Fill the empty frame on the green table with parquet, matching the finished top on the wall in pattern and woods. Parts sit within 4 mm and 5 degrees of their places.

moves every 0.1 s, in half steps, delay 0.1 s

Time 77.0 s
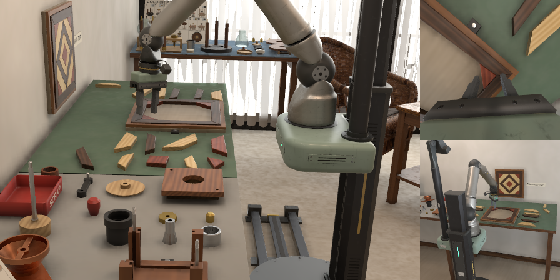C519 R458631686494600493429491430047e529515677

R539494443502510496500
R551496424502514496500
R558496413502518496500
R562498409502518496500
R562500409502518496500
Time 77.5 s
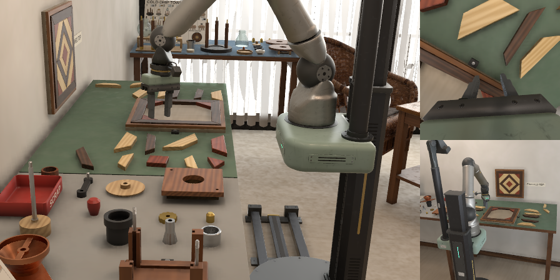C519 R473630664497600496419495442047e540510667

R562500409500518496500
R562502409500518498500
R562502409502518498500
R562502407502516496500
R562504407502516496500e534498459
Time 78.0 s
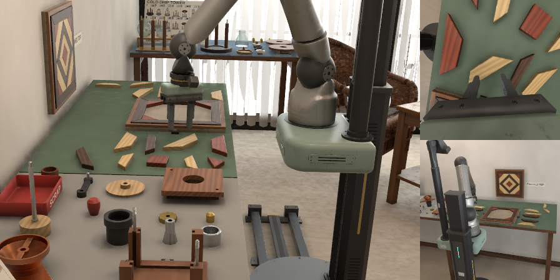C519 R490631638498600499410498456047e551507657

R562506409502518496500e532500457
R562510409500518498500
R560510411500518498500
R557508417500516498500
R551510426500514500500
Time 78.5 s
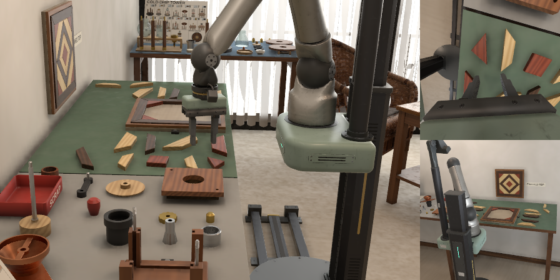C519 R507633614500600500404500472047e559508646

R537508445500510500500
R525506462498506500500
R514504479498504500500
R507502491
R502500496
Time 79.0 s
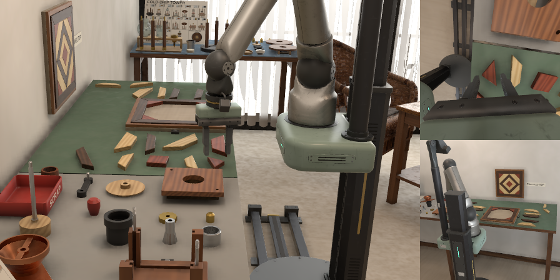C519 R512635606500600500403500476047e562509642

hold
hold
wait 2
R502512504500498500500
R503524508500496500500
R503526506
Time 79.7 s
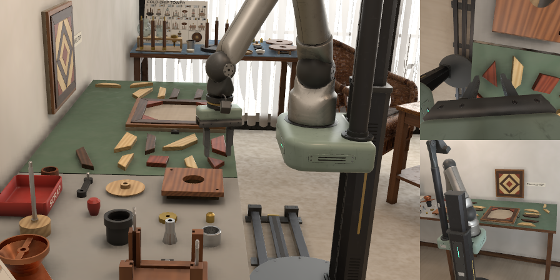C519 R513638607500600500403500475047e561510641

R502522504
R500516502
R500508500
R500504498
hold
